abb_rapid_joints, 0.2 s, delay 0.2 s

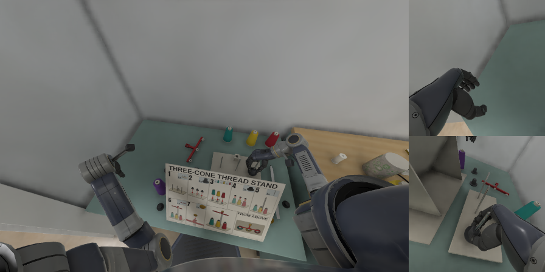R joints 85 39 -78 77 80 -91 -68, 365 -315 59, -26 16 -95, 50 87 2, 17, tips 16 30 124, 24 61 125, 6 62 125, -10 43 56, -22 42 51. L joints -56 14 75 117 -24 -84 12, 422 318 152, 0 0 -100, -76 -64 0, 50, tips 15 -15 124, 21 -79 126, 4 -79 125, -12 -80 122, -27 -82 109. Torso joints 614. Base. Camera 107 -14 719, 61 -10 -78, -16 -99 0
T_ROB_R: MoveAbsJ [85.0,39.4,-77.6,76.5,79.6,-91.0,-68.1], vmax, fine, tool0;
T_ROB_R: g_MoveTo 17.0;
T_ROB_R: Set_thumb [16.0,29.7,124.3];
T_ROB_R: Set_index [23.7,60.9,125.4];
T_ROB_R: Set_middle [6.2,62.5,125.3];
T_ROB_R: Set_ring [-10.0,42.9,55.9];
T_ROB_R: Set_little [-21.7,41.6,51.0];
T_ROB_L: MoveAbsJ [-56.5,14.5,75.3,117.4,-24.1,-83.9,11.8], vmax, fine, tool0;
T_ROB_L: g_MoveTo 49.6;
T_ROB_L: Set_thumb [15.0,-14.6,124.3];
T_ROB_L: Set_index [21.0,-79.2,125.5];
T_ROB_L: Set_middle [4.2,-79.3,125.2];
T_ROB_L: Set_ring [-12.4,-80.0,121.6];
T_ROB_L: Set_little [-27.4,-82.2,109.4];
Set_torso [613.9];
Set_base [0.0,0.0,0.0];

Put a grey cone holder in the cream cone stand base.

T_ROB_R: MoveAbsJ [84.6,38.4,-78.0,74.2,78.5,-89.6,-70.3], vmax, fine, tool0;
T_ROB_R: g_MoveTo 2.0;
T_ROB_R: Set_thumb [16.2,44.6,120.3];
T_ROB_R: Set_index [23.0,53.9,123.1];
T_ROB_R: Set_middle [5.8,54.9,122.1];
T_ROB_R: Set_ring [-10.1,42.7,56.0];
T_ROB_R: Set_little [-21.0,41.1,51.2];
T_ROB_L: MoveAbsJ [-56.4,14.5,75.2,117.4,-24.2,-83.9,11.7], vmax, fine, tool0;
T_ROB_L: g_MoveTo 50.0;
T_ROB_L: Set_thumb [15.1,-14.3,124.4];
T_ROB_L: Set_index [20.9,-79.1,125.5];
T_ROB_L: Set_middle [4.1,-79.5,125.4];
T_ROB_L: Set_ring [-12.5,-79.6,121.6];
Set_base [-0.1,0.0,0.0];
